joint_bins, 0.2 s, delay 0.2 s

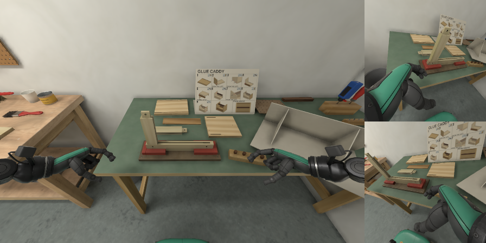R joints -37 50 30 122 99 -58 11, 333 -272 133, -15 74 -66, 99 9 -13, 78, tips 15 0 124, 23 94 125, 6 93 125, -10 41 66, -22 39 60. L joints -40 51 32 123 100 -55 11, 334 275 138, -11 -74 -66, -99 6 10, 68, tips 15 -5 125, 24 -88 125, 7 -88 125, -10 -40 65, -21 -39 60. Torso joints 343. Base. Head 0 39. Camera 103 0 558, 75 0 -66, 0 -100 0

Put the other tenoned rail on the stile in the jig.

130 130 125 127 128 129 129 208 128 128 128 128 128 128 128 128 128 128 128 128 128 128 128 130 130 126 126 129 128 128 181 128 128 128 128 128 128 128 128 128 128 128 128 128 128 128 128 144 130 128 128 128
